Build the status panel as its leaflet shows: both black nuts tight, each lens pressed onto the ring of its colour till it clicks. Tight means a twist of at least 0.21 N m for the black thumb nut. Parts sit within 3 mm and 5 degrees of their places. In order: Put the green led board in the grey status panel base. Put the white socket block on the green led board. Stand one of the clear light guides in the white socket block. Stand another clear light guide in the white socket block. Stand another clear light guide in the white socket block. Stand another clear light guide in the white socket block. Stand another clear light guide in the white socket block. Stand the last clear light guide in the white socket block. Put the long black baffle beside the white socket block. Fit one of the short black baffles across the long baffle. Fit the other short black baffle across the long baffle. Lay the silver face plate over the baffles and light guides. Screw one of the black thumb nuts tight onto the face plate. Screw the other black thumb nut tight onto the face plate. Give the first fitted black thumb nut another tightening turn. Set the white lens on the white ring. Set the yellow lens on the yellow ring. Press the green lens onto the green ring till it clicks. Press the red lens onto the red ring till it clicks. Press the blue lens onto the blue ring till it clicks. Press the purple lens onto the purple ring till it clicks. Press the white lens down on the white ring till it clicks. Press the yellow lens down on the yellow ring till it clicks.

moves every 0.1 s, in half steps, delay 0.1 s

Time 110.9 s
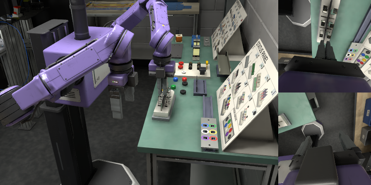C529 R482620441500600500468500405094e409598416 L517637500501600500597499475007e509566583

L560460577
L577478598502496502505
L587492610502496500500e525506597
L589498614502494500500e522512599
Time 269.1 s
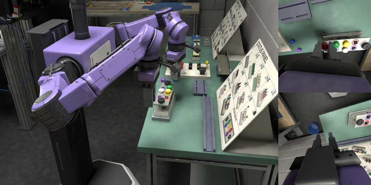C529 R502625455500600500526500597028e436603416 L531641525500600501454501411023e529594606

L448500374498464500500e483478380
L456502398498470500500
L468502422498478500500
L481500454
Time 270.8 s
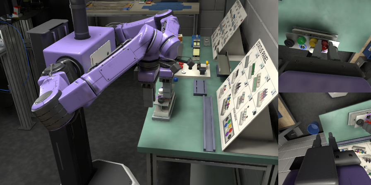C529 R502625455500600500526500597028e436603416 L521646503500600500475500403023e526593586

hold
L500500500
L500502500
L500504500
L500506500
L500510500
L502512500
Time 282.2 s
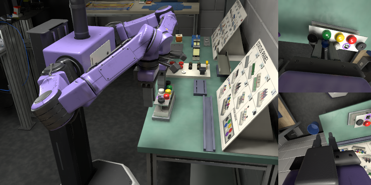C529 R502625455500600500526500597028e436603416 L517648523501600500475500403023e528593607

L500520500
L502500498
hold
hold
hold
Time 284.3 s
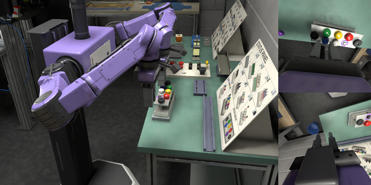C529 R502625455500600500526500597028e436603416 L517640525500600500477500403029e526587610

L509474605500474500500e479496606
L512490626500470500500
L513502634500468500500
L510516635502468500500
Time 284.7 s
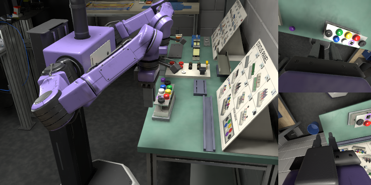C529 R502625455500600500526500597028e436603416 L519636540501600499490499401033e522587627

L509532631502468502503
L508552623502470502500
L510570615502472500500e448568607
L508584603502474500500
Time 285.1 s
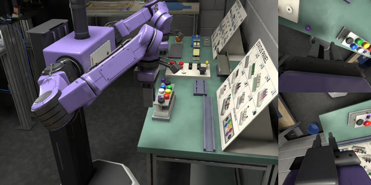C529 R502625455500600500526500597028e436603416 L520641560500600499506499400036e514594646

L507588592502478500500
L505578572502482500500
L503560553502488500500
L501536531502492500500
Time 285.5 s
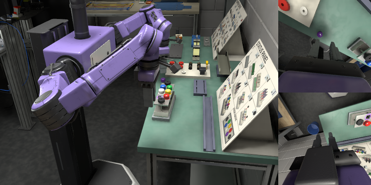C529 R502625455500600500526500597028e436603416 L521653574500600499518499402036e506603657

L501518516
hold
hold
hold
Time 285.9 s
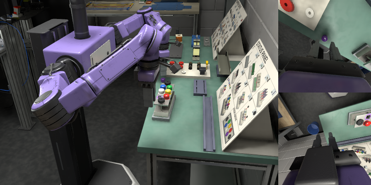C529 R502625455500600500526500597028e436603416 L521657577500600500520500402036e505605659

hold
L500514500
L500530500
L498548500
L500556500
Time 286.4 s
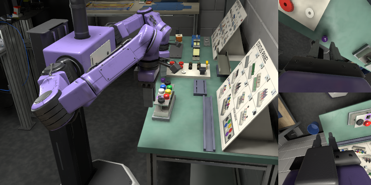C529 R502625455500600500526500597028e436603416 L521659577500600500520500402036e505606659

L500550500
L500536500
hold
L498510500
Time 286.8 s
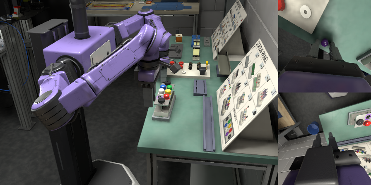C529 R502625455500600500526500597028e436603416 L521666577500600500520500402036e505608659

hold
L500502500
hold
hold
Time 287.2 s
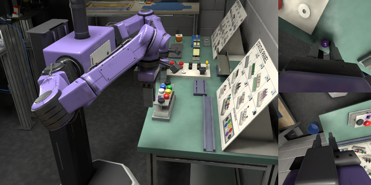C529 R502625455500600500526500597028e436603416 L521667577500600500520500402036e505608659

L500500500500500500476
hold
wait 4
L500492500
L500482498
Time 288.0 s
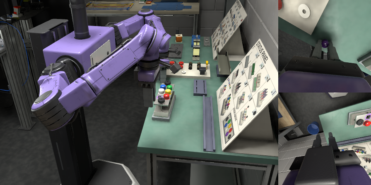C529 R502625455500600500526500597028e436603416 L521667577500600500520500402022e505608659

L498464488500502500500
L496446473500506500500
L493428446500510500500
L489416421500514500500e556446430
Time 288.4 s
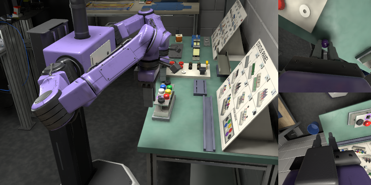C529 R502625455500600500526500597028e436603416 L521662575500600500519500402022e508604656

L486410398500518500500
L483412382500522500500
L481422369500524500500
L478436361498526500500e553438363
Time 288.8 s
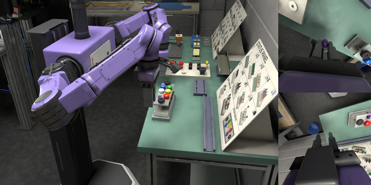C529 R502625455500600500526500597028e436603416 L519648559500600501510501400022e518593640

L477456354498528502500e548458354
L476474348498528502500e541472349
L477488344498528502500e532484343
L477494342498528500500e520490343
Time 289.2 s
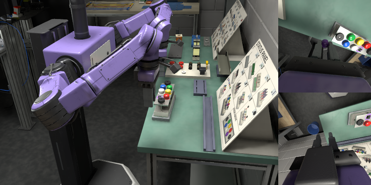C529 R502625455500600500526500597028e436603416 L516641537500600501495501400022e525587617

L476498346498528500500e509500347
L479500357496526499500e499506358
L483502382496522499500e494510386
L488502411496516499500e491510416
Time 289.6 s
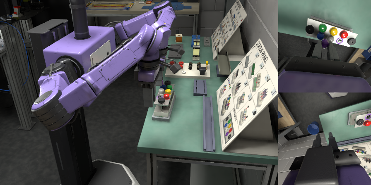C529 R502625455500600500526500597028e436603416 L513640514500600501481501402022e526586595

L493502446
hold
hold
hold
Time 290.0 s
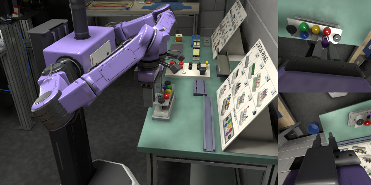C529 R502625455500600500526500597028e436603416 L512641505500600500475500403022e525587588

hold
hold
L500512500
L500524500
L502532500
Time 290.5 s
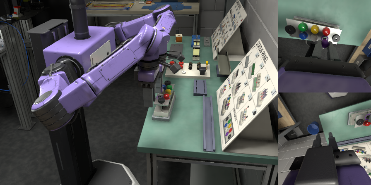C529 R502625455500600500526500597028e436603416 L512642505500600500476500403022e525588588

L502532500
hold
L500512500
hold
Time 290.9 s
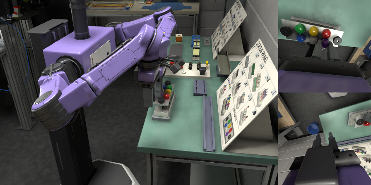C529 R502625455500600500526500597028e436603416 L512646505500600500475500403022e526590588

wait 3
L500502502
L500504502502502500500
L500508502
L500510502
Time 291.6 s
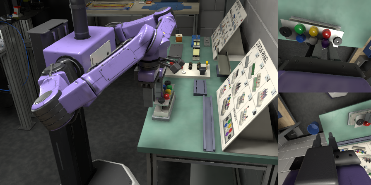C529 R502625455500600500526500597028e436603416 L512647505500600500475500403022e526590588

L500512500
L500512500
L500512500
L500512500
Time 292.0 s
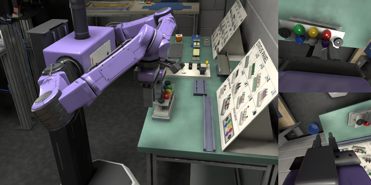C529 R502625455500600500526500597028e436603416 L512648505500600500475500403022e526591588

L500516500
L500518500
L500520500
L502500498500500500500
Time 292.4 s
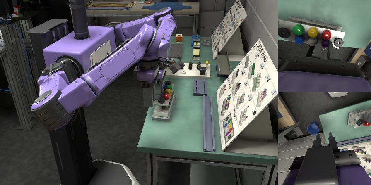C529 R502625455500600500526500597028e436603416 L512649505500600500475500403022e526591588

L500500500
hold
hold
hold
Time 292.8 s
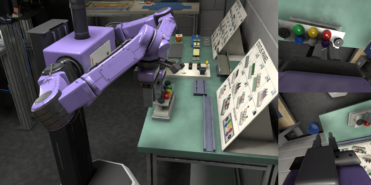C529 R502625455500600500526500597028e436603416 L512649505500600500475500403022e526591588

hold
L500500500500500500514
L500500500500500500505
hold
hold
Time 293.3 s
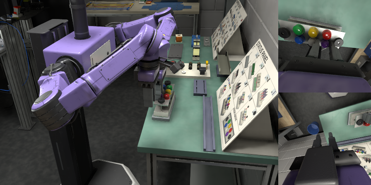C529 R502625455500600500526500597028e436603416 L512649505500600500475500403035e526591588

hold
hold
hold
hold
hold
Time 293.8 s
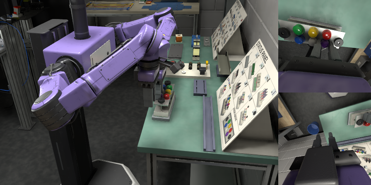C529 R502625455500600500526500597028e436603416 L512649505500600500475500403027e526591588

hold
L500492500
L500482502500500500503
L502460502
L503442509500500500480
L509438522
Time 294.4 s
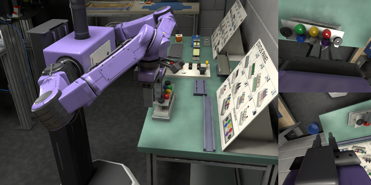C529 R502625455500600500526500597028e436603416 L513644505500600500475500403019e525588588

L514446539500500500481e499478540
L519468548
L521486548
L515498535
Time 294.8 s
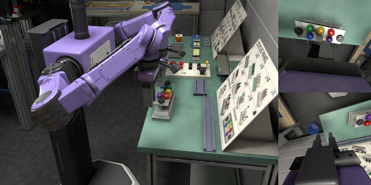C529 R502625455500600500526500597028e436603416 L515637512500600500475500403000e525585595

L509500520
hold
hold
hold
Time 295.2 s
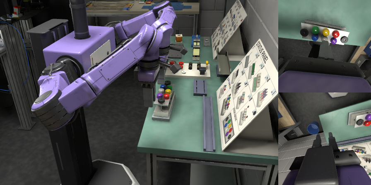C529 R502625455500600500526500597028e436603416 L516637514500600500475500403000e526585597

hold
L500506500
L500514500
L500524500
L500530500
L500528502
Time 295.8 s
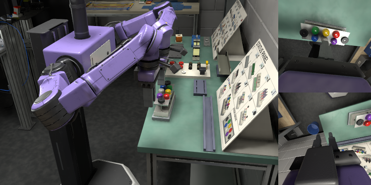C529 R502625455500600500526500597028e436603416 L516640514500600500475500403000e526587597

L500522502
hold
L500506500
hold
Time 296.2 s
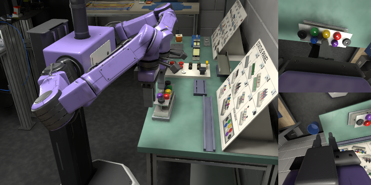C529 R502625455500600500526500597028e436603416 L516643514500600500475500403000e527588597

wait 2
L500502500
hold
L500506500
L500508500
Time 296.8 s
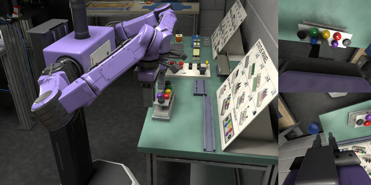C529 R502625455500600500526500597028e436603416 L516643514500600500475500403000e527588597

L500512500
L498512500
L498514502
L500518502
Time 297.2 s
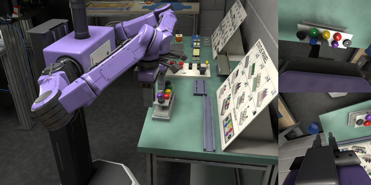C529 R502625455500600500526500597028e436603416 L516644514501600500475500403000e527588597

L500520502
L500520502
L500500500
hold
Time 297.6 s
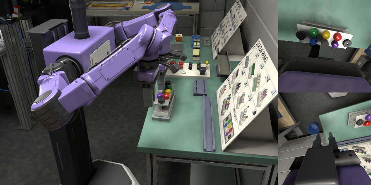C529 R502625455500600500526500597028e436603416 L516644514501600499475500403000e527588597

hold
hold
hold
hold
L500494502
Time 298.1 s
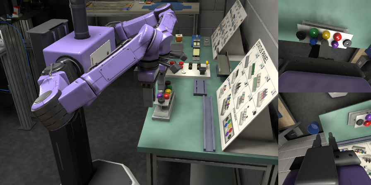C529 R502625455500600500526500597028e436603416 L516644514500600500475500403000e527588597

L500488500
L506482499
L513482496
L523486496
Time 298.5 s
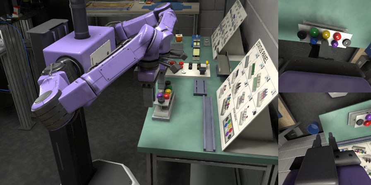C529 R502625455500600500526500597028e436603416 L517642514500600500475500403000e526587597

L530492493
L532498493
L530504493
L521510493
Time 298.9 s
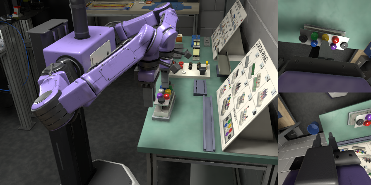C529 R502625455500600500526500597028e436603416 L521642513500600500475500403000e526587596

L513512496
hold
L502506500
hold
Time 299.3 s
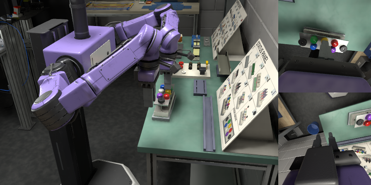C529 R502625455500600500526500597028e436603416 L523643512500600500475500403000e527588596

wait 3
L500502500
L500504500
L500508500
L500510500
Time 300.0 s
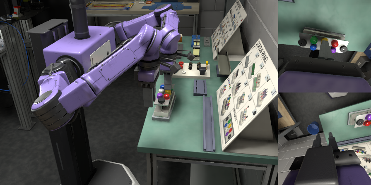C529 R502625455500600500526500597028e436603416 L523644512500600500475500403000e527589596

L500512500
L500512500e504512499
L500516500e506516499
L500520500
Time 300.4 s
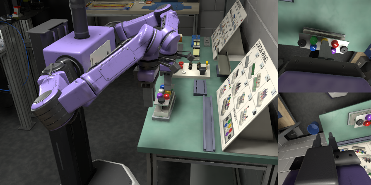C529 R502625455500600500526500597028e436603416 L523644512501600500475500403000e527589596

L500520500
L500500498
L500500500
hold
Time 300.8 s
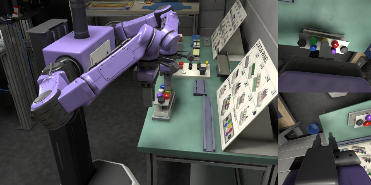C529 R502625455500600500526500597028e436603416 L523644512501600500475500403000e527590596

hold
hold
hold
L500494500
L498484500
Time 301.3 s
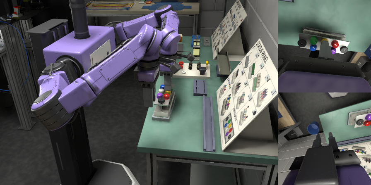C529 R502625455500600500526500597028e436603416 L523644512500600500475500403000e527590596

L496460501
L491438503500500500522
L481414507
L468398511500500502528e474442508
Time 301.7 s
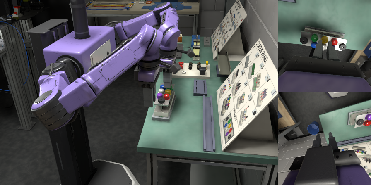C529 R502625455500600500526500597028e436603416 L522637513500600500475500403022e525585596

L457390515e470438511
L454390519500500500503e468440511
L459408518
L467430513
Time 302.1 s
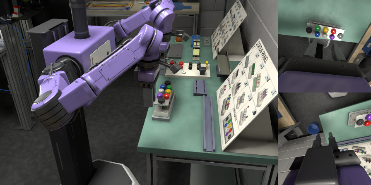C529 R502625455500600500526500597028e436603416 L515620515500600500475500403050e521576598

L478460509
L489480504
hold
hold
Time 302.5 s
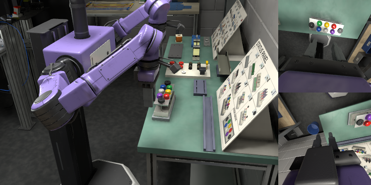C529 R502625455500600500526500597028e436603416 L513615516500600500475500403050e519572599

hold
hold
hold
hold
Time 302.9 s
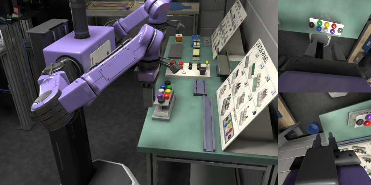C529 R502625455500600500526500597028e436603416 L513615516500600500475500403050e519572599

hold
hold
hold
hold
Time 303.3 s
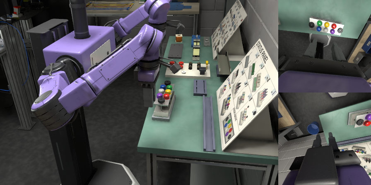C529 R502625455500600500526500597028e436603416 L513615516500600500475500403050e519572599

done
